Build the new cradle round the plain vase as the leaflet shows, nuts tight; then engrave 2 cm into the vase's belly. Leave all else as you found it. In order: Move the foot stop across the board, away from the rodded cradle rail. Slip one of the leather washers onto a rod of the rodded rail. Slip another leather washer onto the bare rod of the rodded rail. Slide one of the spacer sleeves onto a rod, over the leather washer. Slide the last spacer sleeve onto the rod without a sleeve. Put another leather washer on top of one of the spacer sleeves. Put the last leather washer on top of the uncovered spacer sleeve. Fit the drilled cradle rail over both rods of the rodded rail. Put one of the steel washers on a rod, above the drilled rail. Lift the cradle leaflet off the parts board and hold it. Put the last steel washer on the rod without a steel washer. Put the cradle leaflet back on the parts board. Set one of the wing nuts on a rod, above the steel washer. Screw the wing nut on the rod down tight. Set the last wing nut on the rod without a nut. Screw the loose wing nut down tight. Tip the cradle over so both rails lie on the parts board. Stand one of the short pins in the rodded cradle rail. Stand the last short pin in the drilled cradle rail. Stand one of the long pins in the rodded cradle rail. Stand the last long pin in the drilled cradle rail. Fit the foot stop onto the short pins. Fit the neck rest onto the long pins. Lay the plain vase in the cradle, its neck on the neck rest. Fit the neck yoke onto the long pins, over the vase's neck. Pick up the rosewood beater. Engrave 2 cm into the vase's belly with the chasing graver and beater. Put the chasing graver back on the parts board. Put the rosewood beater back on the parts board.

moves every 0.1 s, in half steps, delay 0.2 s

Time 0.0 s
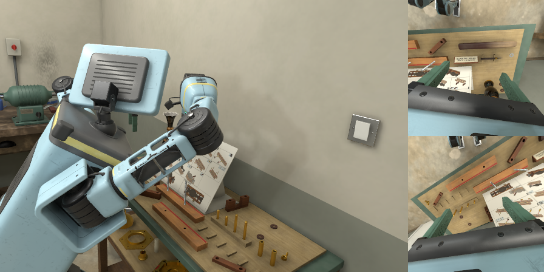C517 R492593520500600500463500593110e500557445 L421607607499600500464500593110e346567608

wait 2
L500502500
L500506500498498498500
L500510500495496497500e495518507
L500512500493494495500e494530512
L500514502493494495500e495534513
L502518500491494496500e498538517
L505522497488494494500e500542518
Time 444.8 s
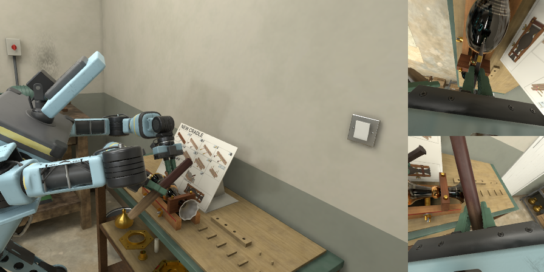C517 R471634501587550503538437432022e455578431 L476635537525589463583500555009e406606606

R523462461534516505500 L502498492
R548426427570536503500 L502500492
R540440441556528503500
R516476478521510500500
hold
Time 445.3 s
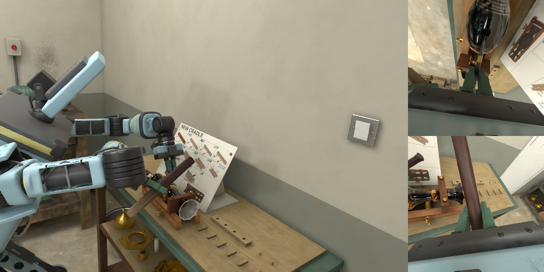C517 R474628496587550502530451418022e455578430 L477635537525589462583500555009e406606606

L499500502
hold
hold
L501500498
L501500496
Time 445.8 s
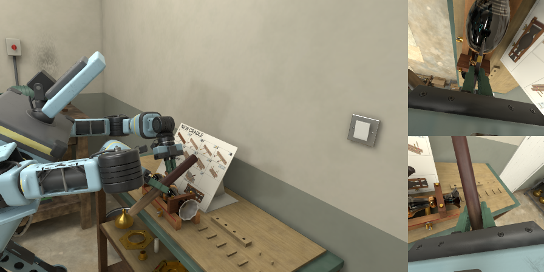C517 R475627495587550502529453416022e454578425 L477635537525589462583500555009e406606606

hold
hold
hold
R497498501 L498500506498500499500
R497498503 L498498508497500497500
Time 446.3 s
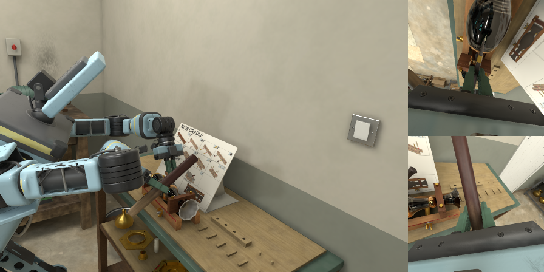C517 R475627495587550502529453416022e454578425 L477635536525589462583500555009e406606605

L498498506
R499500502
hold
hold
hold
hold
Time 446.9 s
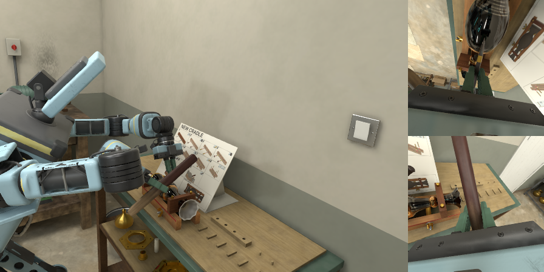C517 R475627496587550502529453416022e455578425 L476635537526588461583500555009e405607607

L499500502
R499498502
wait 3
L500500500498500499500
R494506506494496500500 L501500498
R470544541458476501500
R448576572427458500500
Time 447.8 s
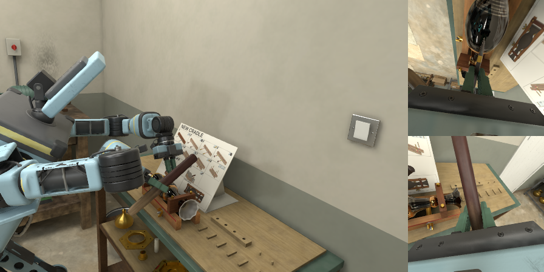C517 R475627496587550502529453417022e455578426 L476635537526588461583500555009e405607607

R458558558444466499500
R487514515485492500500
R523464461535516503500 L502500492
R548426427570536504500e493490365 L502500492e500496500
R540440441556530503500 Le497496503
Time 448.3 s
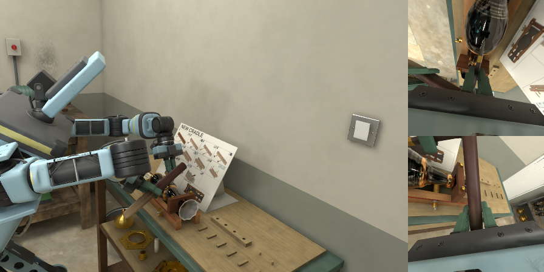C517 R468637506587550501541430441023e456579445 L476635538526588461583500555009e405607607

R515476480521510500500
R501496503
hold
L500500500498500499500
L500500500497500497500
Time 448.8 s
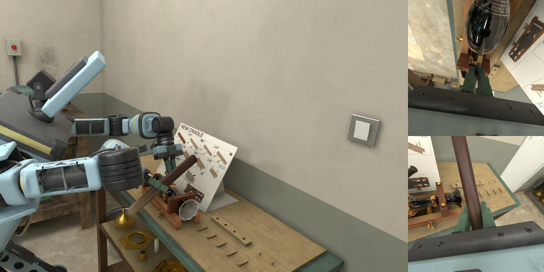C517 R474627496586550503530453417022e454577425 L476635537526588460583500555009e405606607

R496506507494498500500 L499498502495500496500
R470540543459478497500
R445570575426458495500
R456554559442468496500
R487512515485492500500e497492530
